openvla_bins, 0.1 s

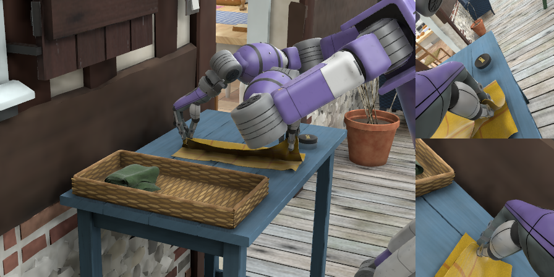R -59 -11 1925, -1 95 32, -98 -8 19, 0, tips 14 39 125, 20 52 126, 3 50 126, -13 47 121. L 224 15 1850, -2 95 32, -26 31 -91, 0, tips 16 -39 126, 23 -51 126, 3 -50 125, -12 -47 122. Base. Camera 1450, 1 -95 -32

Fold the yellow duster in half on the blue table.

127 136 128 128 128 128 0 128 128 128 128 128 128 128 128 128 128 128 128 127 136 128 128 128 128 0 128 128 128 128 128 128 128 128 128 128 128 128 128 128 128
